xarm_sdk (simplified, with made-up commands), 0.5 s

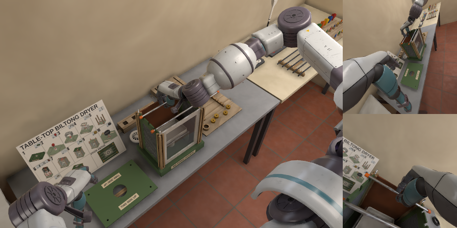R 717 6 283, 27 -1 -96, 96 -2 27, 2, tips 21 47 153, 30 70 154, 6 70 154. L 458 519 427, 0 0 -100, -71 71 0, 119, tips 22 14 152, 30 -130 154, 6 -130 154. Base. Camera 11 572 1241, 50 -43 -75, -65 -76 0
right.set_servo_cartesian([717.0, 6.4, 283.5, 164.1, 0.4, 88.5])
right.set_gripper_position(17)
right.move_thumb(21.0, 47.0, 152.7)
right.move_index(29.7, 69.6, 154.2)
right.move_middle(5.6, 70.1, 153.9)
left.set_servo_cartesian([457.8, 518.9, 427.1, -179.9, -0.2, -134.8])
left.set_gripper_position(850)
left.move_thumb(21.5, 13.6, 151.9)
left.move_index(29.9, -129.6, 153.6)
left.move_middle(5.8, -130.2, 154.5)
base.move(0.0, 0.0, 0.0)

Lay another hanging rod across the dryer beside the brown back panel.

right.set_servo_cartesian([716.1, 6.9, 271.9, 164.1, 0.4, 88.5])
right.set_gripper_position(0)
right.move_thumb(22.3, 61.1, 148.2)
right.move_index(29.0, 59.9, 150.3)
right.move_middle(5.9, 65.3, 151.8)
left.set_servo_cartesian([457.9, 518.8, 427.2, -179.9, -0.2, -134.8])
